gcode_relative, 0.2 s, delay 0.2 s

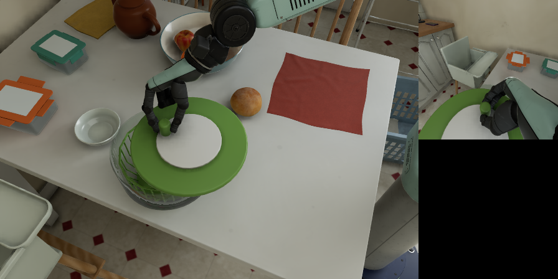R 291 -633 209, 53 14 -83, 16 -98 -6, 16, tips 14 31 124, 23 62 125, 5 62 125, -11 42 56, -22 42 51. Camera 639 -377 758, -52 -24 -82, -40 92 -2

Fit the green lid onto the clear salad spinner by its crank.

G91 G1 X0.5 Y-14.8 Z-7.7 A0.2 B0.0 C-0.2 S1.5
